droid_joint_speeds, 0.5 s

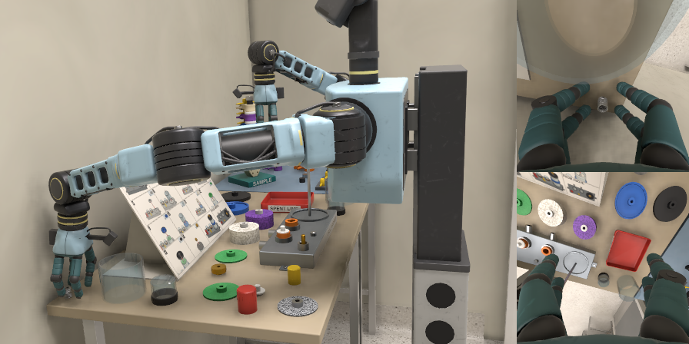R joints 84 75 -55 123 -75 115 -58, 363 -299 262, 1 0 -100, 34 -94 0, 112, tips 19 -66 131, 19 66 131, -19 66 131, -19 -66 131. L joints 89 30 -109 51 -82 69 124, 632 280 28, 10 2 -99, -23 97 0, 34, tips 19 25 131, 19 -25 131, -19 -25 131, -19 25 131. Torso joints 702. Base. Camera -75 1166 506, 30 -93 -23, -95 -29 -5

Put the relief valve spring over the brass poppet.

[0.00, 0.00, 0.00, 0.00, 0.00, 0.00, 0.00, 0.00, 0.000, 0.000, 0.000, 0.000, 0.000, 0.000, 0.000, 0.000, 0.000, 0.000, 0.000, 0.000, -0.01, -0.01, 0.00, -0.01, 0.00, -0.01, 0.00, 0.77, 0.000, -0.010, 0.000, 0.000, 0.007, 0.000, 0.000, 0.007, 0.000, 0.000, -0.009, 0.000, 0.000, 0.000, 0.000, 0.000]
